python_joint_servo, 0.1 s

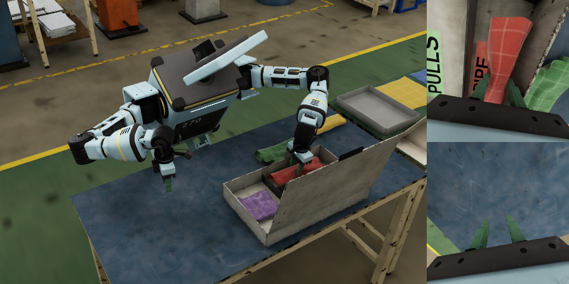R joints 129 68 -78 118 101 -105 -23, 432 -334 171, 0 0 -100, 97 -26 0, 39. L joints 134 43 -111 102 102 -80 -37, 501 229 36, -12 1 -99, -99 3 12, 37. Torso joints 338. Base. Camera 1538 -817 1272, -68 42 -61, 53 85 -1
right.servo_j([2.244, 1.183, -1.356, 2.059, 1.768, -1.831, -0.405])
right.gripper.move(0.039)
left.servo_j([2.344, 0.748, -1.946, 1.772, 1.782, -1.395, -0.643])
left.gripper.move(0.037)
torso.move(0.338)
base.move(0.000, 0.000, 0.000)

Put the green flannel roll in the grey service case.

left.servo_j([2.368, 0.750, -1.925, 1.768, 1.805, -1.430, -0.647])
